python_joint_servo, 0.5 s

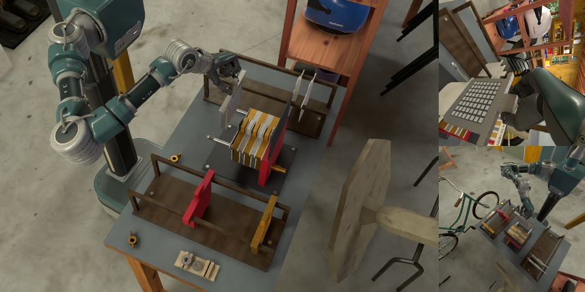R joints 87 48 -70 120 86 -58 -34, 499 -2 1169, 56 9 -82, -12 99 3, 21, tips 15 21 124, 15 70 125, 7 45 63, -10 43 56, -22 42 51. Torso joints 750. Base. Camera 878 -735 2048, -28 49 -82, 86 50 0
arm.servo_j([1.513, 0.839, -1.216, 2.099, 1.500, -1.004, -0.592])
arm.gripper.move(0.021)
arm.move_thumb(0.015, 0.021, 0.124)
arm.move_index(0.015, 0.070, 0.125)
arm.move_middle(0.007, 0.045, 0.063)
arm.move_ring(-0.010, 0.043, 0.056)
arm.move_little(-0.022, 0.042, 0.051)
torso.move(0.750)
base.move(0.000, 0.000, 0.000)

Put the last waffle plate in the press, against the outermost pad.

arm.servo_j([1.412, 0.830, -1.272, 2.158, 1.344, -0.934, -0.526])
arm.gripper.move(0.006)
arm.move_thumb(0.015, 0.045, 0.117)
arm.move_index(0.018, 0.046, 0.118)
arm.move_ring(-0.010, 0.042, 0.056)
arm.move_little(-0.022, 0.042, 0.050)
torso.move(0.753)
